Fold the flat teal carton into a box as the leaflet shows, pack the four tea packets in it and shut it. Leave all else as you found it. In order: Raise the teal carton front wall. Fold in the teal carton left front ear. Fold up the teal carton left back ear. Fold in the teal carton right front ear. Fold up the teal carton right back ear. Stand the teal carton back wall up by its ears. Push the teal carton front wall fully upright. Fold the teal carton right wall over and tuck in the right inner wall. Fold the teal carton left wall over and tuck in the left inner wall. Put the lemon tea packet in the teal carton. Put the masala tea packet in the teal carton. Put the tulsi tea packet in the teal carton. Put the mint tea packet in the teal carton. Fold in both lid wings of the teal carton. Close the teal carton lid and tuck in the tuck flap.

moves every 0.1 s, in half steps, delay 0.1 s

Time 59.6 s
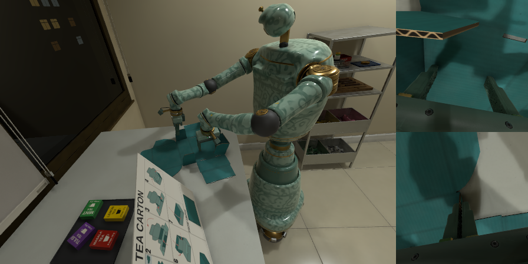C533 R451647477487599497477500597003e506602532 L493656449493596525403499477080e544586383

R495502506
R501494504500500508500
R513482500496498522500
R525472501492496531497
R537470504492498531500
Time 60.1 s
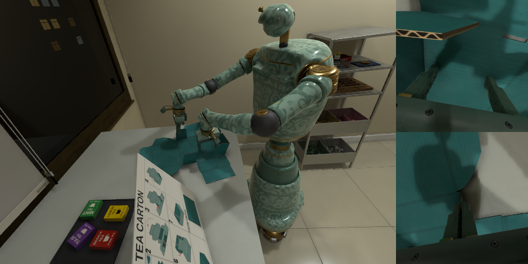C533 R452645477477597494476500597003e506604536 L493656449493596525403499477080e544586383

R545476506493498525500
R552484506494498516506e515526544
R557492504495496506500
R559498504497494497506
R559506504
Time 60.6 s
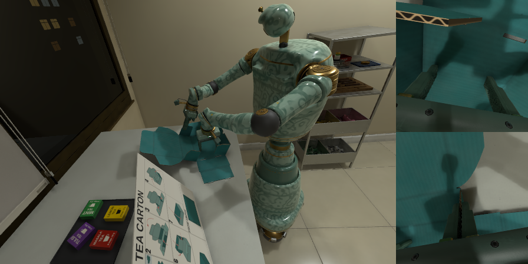C533 R462642480455589492478498598004e510611549 L494656450494597525402499478080e544586383

R559514504500492492506
R556520505500494494506
R554534505500494494506
R541538505 L498492499
L497450497499498498500
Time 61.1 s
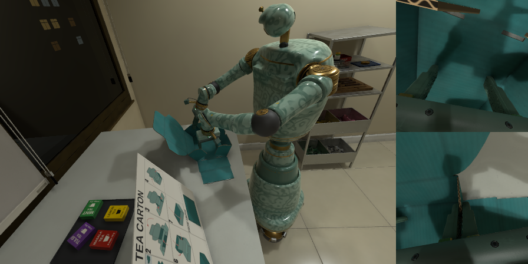C533 R475644482456589490476500597005e513614555 L494656449494597525403499477079e544586383

R506520498502498493500 L502410491496494501500
L516396483488490503500
L533408470478488509500
L552430456470486517500
L567448445467486524500
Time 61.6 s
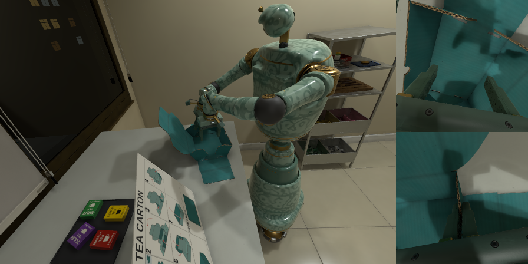C533 R476646483458590489476500597004e514615556 L498635445487598513405492470080e546572379

L578464438466490527500
L563478451473494522500
L532492474
L508498491496498501500
hold
